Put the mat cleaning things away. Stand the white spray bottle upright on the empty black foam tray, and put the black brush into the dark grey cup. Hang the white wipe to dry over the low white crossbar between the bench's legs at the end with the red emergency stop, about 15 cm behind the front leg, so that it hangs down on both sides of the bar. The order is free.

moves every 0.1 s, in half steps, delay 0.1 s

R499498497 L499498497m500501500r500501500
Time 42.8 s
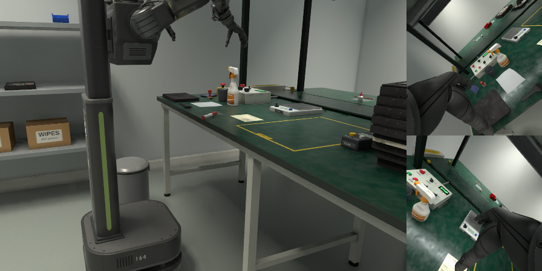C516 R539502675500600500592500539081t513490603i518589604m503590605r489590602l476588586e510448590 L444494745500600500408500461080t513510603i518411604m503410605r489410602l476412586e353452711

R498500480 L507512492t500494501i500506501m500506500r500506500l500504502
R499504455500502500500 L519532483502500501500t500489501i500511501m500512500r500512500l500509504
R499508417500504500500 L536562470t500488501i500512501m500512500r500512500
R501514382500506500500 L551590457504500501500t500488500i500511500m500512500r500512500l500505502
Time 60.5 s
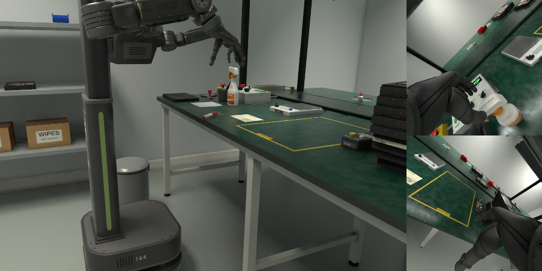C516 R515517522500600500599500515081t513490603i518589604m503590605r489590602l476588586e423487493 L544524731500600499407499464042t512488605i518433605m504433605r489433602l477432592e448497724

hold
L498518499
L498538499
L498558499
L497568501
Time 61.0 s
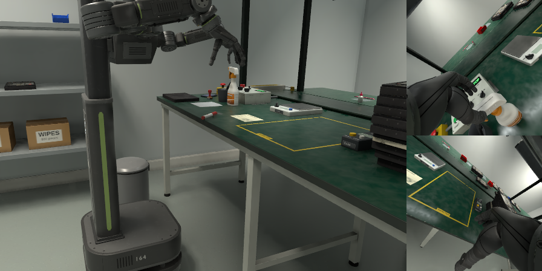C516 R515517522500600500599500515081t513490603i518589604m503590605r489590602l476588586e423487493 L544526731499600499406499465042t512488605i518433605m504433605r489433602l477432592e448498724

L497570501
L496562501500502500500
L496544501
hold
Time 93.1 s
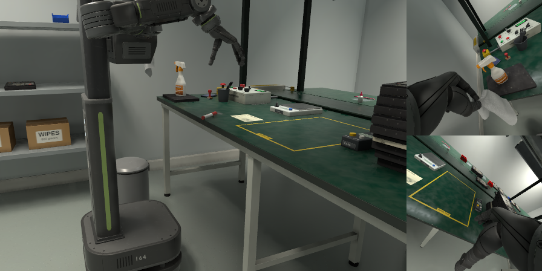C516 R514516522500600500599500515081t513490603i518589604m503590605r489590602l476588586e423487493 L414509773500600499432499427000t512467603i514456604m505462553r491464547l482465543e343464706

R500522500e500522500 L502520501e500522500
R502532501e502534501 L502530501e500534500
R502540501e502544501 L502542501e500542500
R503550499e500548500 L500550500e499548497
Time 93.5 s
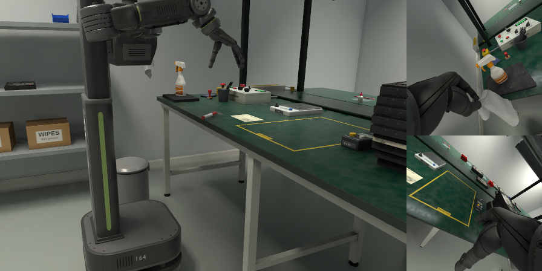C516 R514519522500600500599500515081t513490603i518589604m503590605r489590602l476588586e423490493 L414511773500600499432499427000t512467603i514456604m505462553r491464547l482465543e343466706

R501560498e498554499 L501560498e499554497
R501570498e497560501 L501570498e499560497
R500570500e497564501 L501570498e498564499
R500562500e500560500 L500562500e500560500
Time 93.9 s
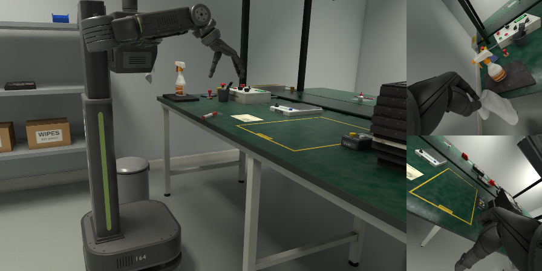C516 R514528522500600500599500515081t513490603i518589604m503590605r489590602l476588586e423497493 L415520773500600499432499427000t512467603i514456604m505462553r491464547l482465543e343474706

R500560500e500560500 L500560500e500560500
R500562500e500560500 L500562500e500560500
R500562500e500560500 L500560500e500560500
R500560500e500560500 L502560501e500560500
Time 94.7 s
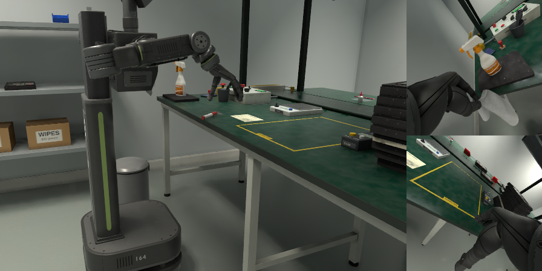C516 R514547522500600500599500515081t513490603i518589604m503590605r489590602l476588586e422516493 L415539773500600499432499427000t512467603i514456604m505462553r491464547l482465543e343493706

R500552500e500554500 L501550498e499552497
R500554500e500554500 L501554498e501554498
R500560500e500558500 L501558498e501558498
R500564500e500562500 L500564500e500564500
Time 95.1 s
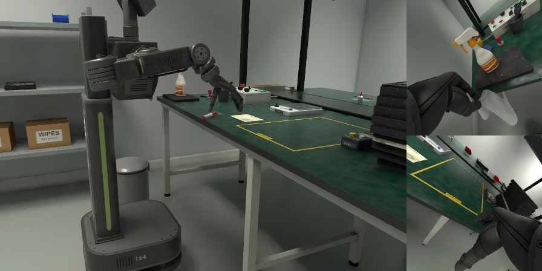C516 R514556522500600500599500515081t513490603i518589604m503590605r489590602l476588586e423525493 L414548773500600499432499427000t512467603i514456604m505462553r491464547l482465543e343502706

R500564500e500564500 L502564501e500564500
R500564500e500564500 L500564500e500564500
R500564500e500564500 L500564500e500564500
R500564500e500564500 L500562500e498564499
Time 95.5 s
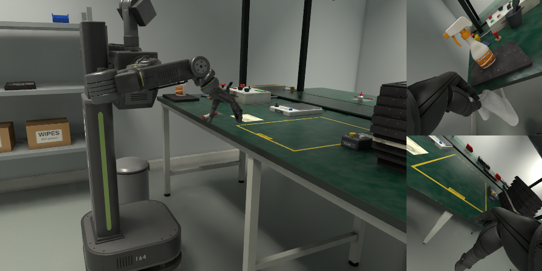C516 R514565522500600500599500515081t513490603i518589604m503590605r489590602l476588586e422535493 L415558773500600499432499427000t512467603i514456604m505462553r491464547l482465543e343511706

R500560500e500562500 L500558500e498562499
R502558501e500558500 L502556501e500558500
R503556499e502558501 L502556501e500558500
R503556499e502558501 L502556501e500556500
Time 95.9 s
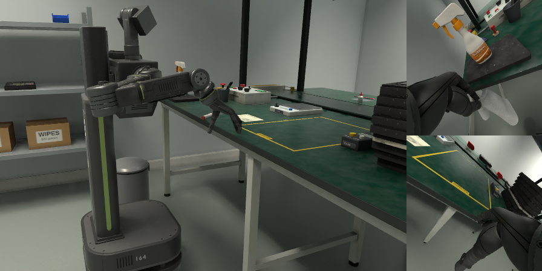C516 R514575522500600500599500515081t513490603i518589604m503590605r489590602l476588586e422544493 L414567773500600499432499427000t512467603i514456604m505462553r491464547l482465543e343521706

R501554498e500556500 L501554498e498556499
R500552500e500552500 L501552498e499552497
R500556500e500554500 L501556498e499556497
R500560500e500558500 L500560500e501558498
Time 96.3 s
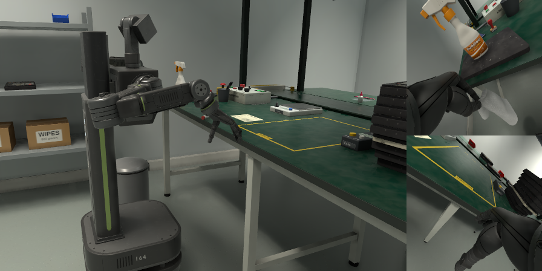C516 R515583522500600500599500515081t513490603i518589604m503590605r489590602l476588586e423553493 L415575773500600499432499427000t512467603i514456604m505462553r491464547l482465543e343529706

R500562500e500564500 L500560500e500564500
R500558500e500564500 L500556500e500562500
R500550500e503562499 L500548500e498560499
R500540500e503550499 L500540500e500550500
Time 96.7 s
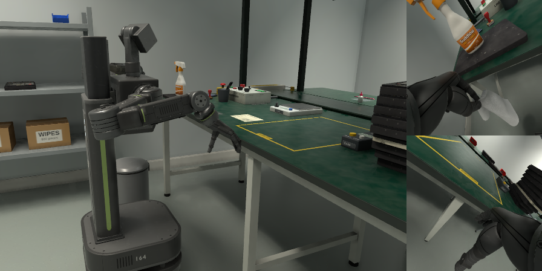C516 R514592522500600500599500515081t513490603i518589604m503590605r489590602l476588586e423562493 L414584773500600499432499427000t512467603i514456604m505462553r491464547l482465543e343539706

R500530500e503536499 L502530501e500536500
Re500520500 L502518501e500522500
hold
hold
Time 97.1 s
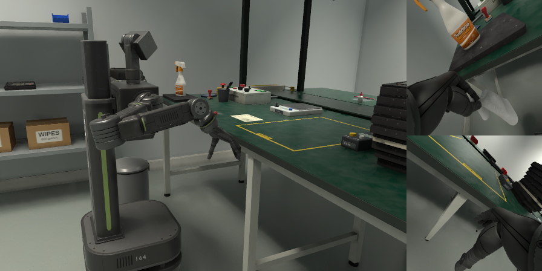C516 R514598522500600500599500515081t513490603i518589604m503590605r489590602l476588586e423569493 L415590773500600499432499427000t512467603i514456604m505462553r491464547l482465543e343545706

hold
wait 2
R503504499 L500502500
R503508499e500508500 L500508500e499506497
R502516501e500516500 L500516500e499516497
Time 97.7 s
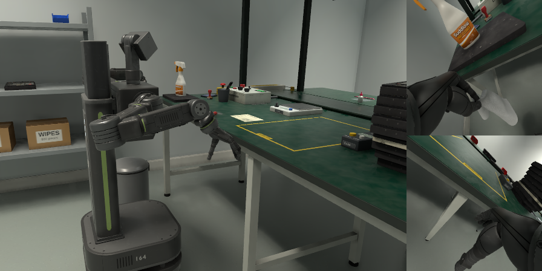C516 R514598522500600500599500515081t513490603i518589604m503590605r489590602l476588586e423569493 L415590773500600499432499427000t512467603i514456604m505462553r491464547l482465543e343546706

R500526500e500528500 L500526500e499526497
R500538500e500538500 L500536500e498538499
R500548500e500546500 L500546500e498546499
R500558500e498552499 L501556498e498552499
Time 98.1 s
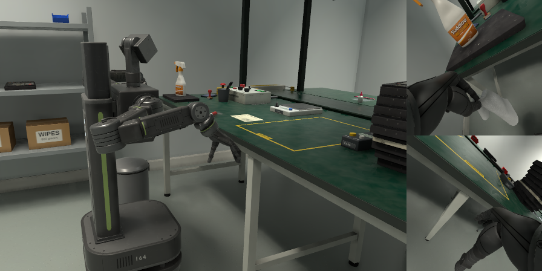C516 R514601522500600500599500515081t513490603i518589604m503590605r489590602l476588586e423572493 L414593773500600499432499427000t512467603i514456604m505462553r491464547l482465543e343549706

R500566500e497556501 L503566499e500556500
R500568500e497558501 L500570500e500560500
R500566500e500560500 L500566500e500560500
R500564500e500562500 L500564500e498562499
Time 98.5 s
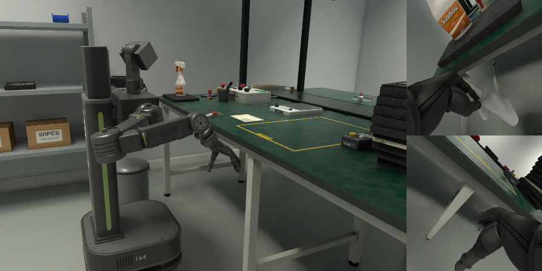C516 R514611522500600500599500515081t513490603i518589604m503590605r489590602l476588586e423580493 L415603773500600499432499427000t512467603i514456604m505462553r491464547l482465543e343557706

R500562500e500560500 L500560500e498558499
R501554498e500556500 L500554500e500556500
R501554498e500556500 L500554500e500556500
R501556498e500556500 L500556500e500556500
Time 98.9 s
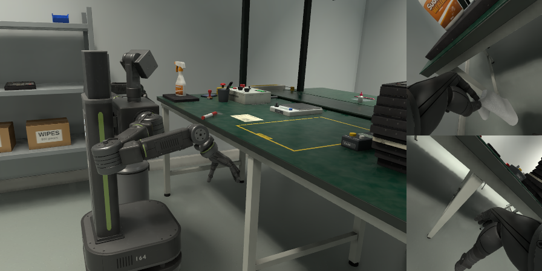C516 R514620522500600500599500515081t513490603i518589604m503590605r489590602l476588586e422589493 L414612773500600499432499427000t512467603i514456604m505462553r491464547l482465543e343566706

R500558500e500556500 L500556500e500556500
R502556501e500556500 L500556500e500556500
R502554501e500554500 L502554501e500554500
R502554501e500554500 L502554501e500554500
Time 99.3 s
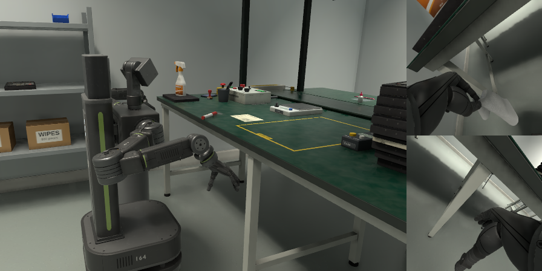C516 R514629522500600500599500515081t513490603i518589604m503590605r489590602l476588586e422598493 L414621773500600499432499427000t512467603i514456604m505462553r491464547l482465543e343575706

R500554500e500554500 L503554499e500554500
R500556500e500554500 L501554498e499556497
R500558500e500558500 L501558498e499558497
R500560500e500560500 L500558500e499560497
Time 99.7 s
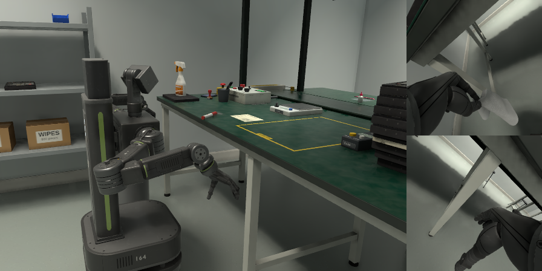C516 R514637522500600500599500515081t513490603i518589604m503590605r489590602l476588586e423606493 L415629773500600499432499427000t512467603i514456604m505462553r491464547l482465543e343583707

R500562500e500564500 L500560500e500562500
R500562500e500562500 L500562500e498562499
R500560500e500560500 L500560500e498560499
R500556500e500558500 L500556500e500558500
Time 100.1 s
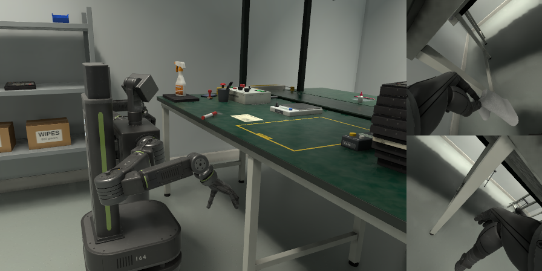C516 R514646522500600500599500515081t513490603i518589604m503590605r489590602l476588586e423616493 L415638773500600499432499427000t512467603i514456604m505462553r491464547l482465543e343592706

R500558500e500558500 L500556500e500558500
R500558500e500558500 L500556500e500558500
R500560500e500558500 L500558500e500558500
R500558500e500558500 L500558500e500558500
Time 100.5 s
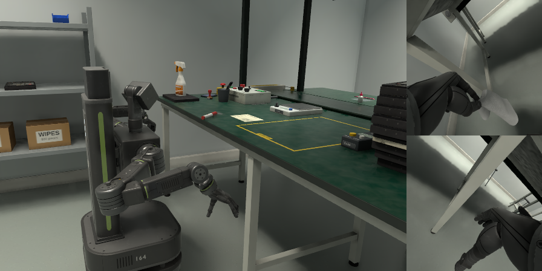C516 R514655522500600500599500515081t513490603i518589604m503590605r489590602l476588586e422625493 L415647773500600499432499427000t512467603i514456604m505462553r491464547l482465543e343601706

R500558500e500558500 L500558500e500558500
R501556498e500558500 L500556500e500558500
R501558498e500558500 L500558500e500558500
R501558498e500558500 L500556500e500558500
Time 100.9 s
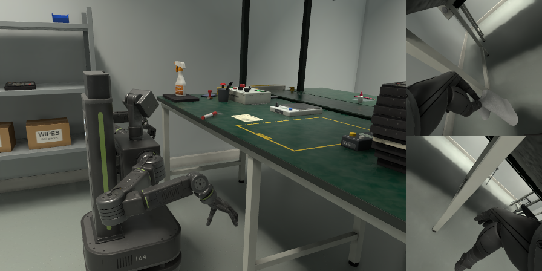C516 R514664522500600500599500515081t513490603i518589604m503590605r489590602l476588586e422633493 L414656773500600499432499427000t512467603i514456604m505462553r491464547l482465543e343610706

R500558500e500558500 L500558500e500558500
R500556500e500558500 L500556500e500558500
R500552500e503556499 L502552501e500556500
R502544501e504556499 L502544501e501556498
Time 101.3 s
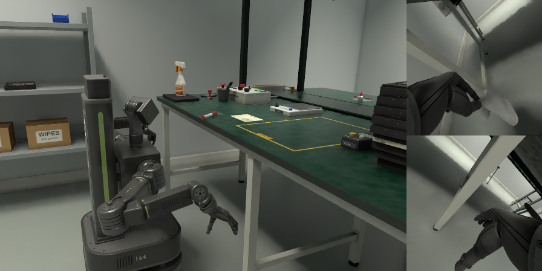C516 R514673522500600500599500515081t513490603i518589604m503590605r489590602l476588586e422642493 L414665773500600499432499427000t512467603i514456604m505462553r491464547l482465543e343619706

R502536501e504546499 L500534500e500548500
R500524500e504534499 L500524500
Re500516500 Le498516499
hold
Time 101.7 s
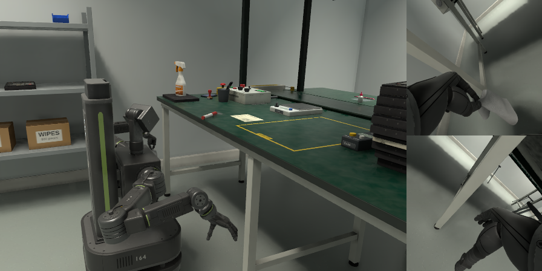C516 R515679522500600500599500515081t513490603i518589604m503590605r489590602l476588586e423650493 L414671773500600499432499427000t512467603i514456604m505462553r491464547l482465543e343627706

hold
hold
hold
hold
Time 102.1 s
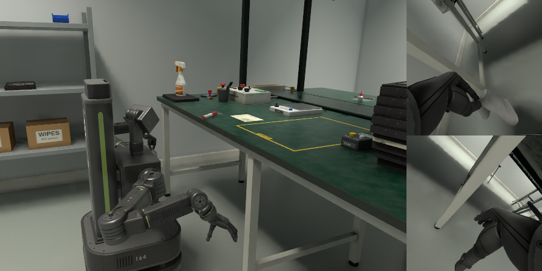C516 R514680522500600500599500515081t513490603i518589604m503590605r489590602l476588586e423651493 L414672773500600499432499427000t512467603i514456604m505462553r491464547l482465543e343627706

L504500499
L525500507503496497500
L552502516506492496500
L586502528511488493500
L612504537514484490500
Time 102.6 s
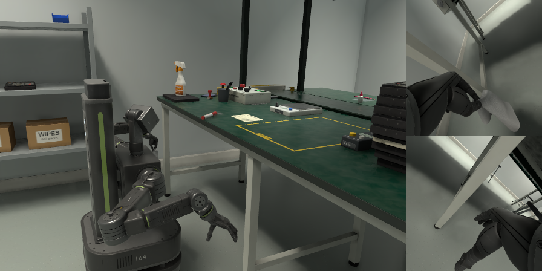C516 R514680522500600500599500515081t513490603i518589604m503590605r489590602l476588586e423651493 L419672774501600501434501425000t512467603i514456604m505462553r491464547l482465543e345627708

L631504544517482489500
L638506547517480487500
L642508548519480488500
L641508552520478486500
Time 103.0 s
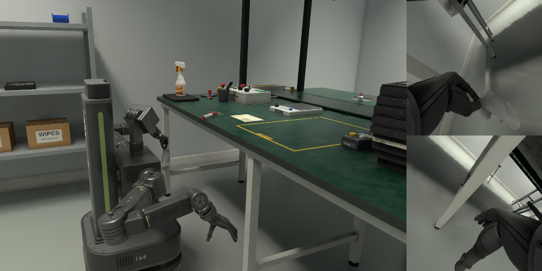C516 R514680522500600500599500515081t513490603i518589604m503590605r489590602l476588586e423651493 L438673781505599509441510420000t512467603i514456604m505462553r491464547l482465543e355629719

L635514562522474486500
L626520576524470485500
L608530591528466487500
L589538603530462487500
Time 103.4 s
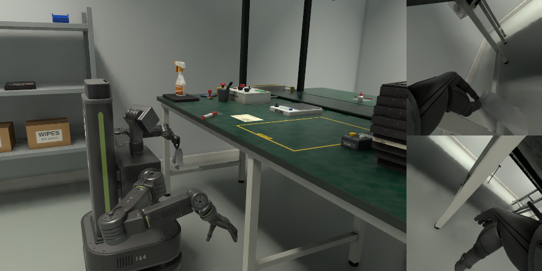C516 R514680522500600500599500515081t513490603i518589604m503590605r489590602l476588586e423651493 L458675791510597520453522414000t512467603i514456604m505462553r491464547l482465543e371638732

L564544614532458488500
L544550622532458488500
L523554627533458490500
R500500500 L507554632532462492500
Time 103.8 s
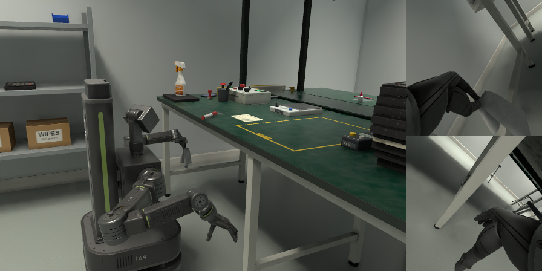C516 R514680522500600500599500515081t513490603i518589604m503590605r489590602l476588586e423651493 L469681809510593536474538411000t511467603i514455604m505462553r491464547l482465543e388650738

L485550634530466494500e596548504
L469548631527470495500
L462556614522476497500t503488496
L464566589517484500500
